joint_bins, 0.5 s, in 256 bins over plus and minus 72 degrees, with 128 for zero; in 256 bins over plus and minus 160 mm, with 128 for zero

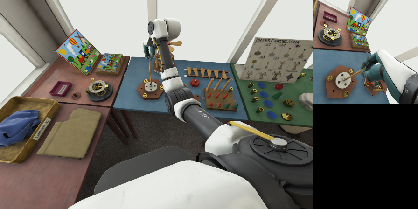R joints 50 2 76 20 -88 -22, 657 -187 296, 6 5 -100, 89 46 8, 0, tips 15 39 124, 24 55 125, 6 49 125, -10 43 56, -22 42 51. Torso joints 442. Base. Camera 61 -26 732, 52 -18 -84, -32 -95 0

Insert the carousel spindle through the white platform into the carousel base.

128 128 128 128 129 128 0 128 128 128 128 128 128 128 128 128 128 128 128 128 128 128 128 128 128 128
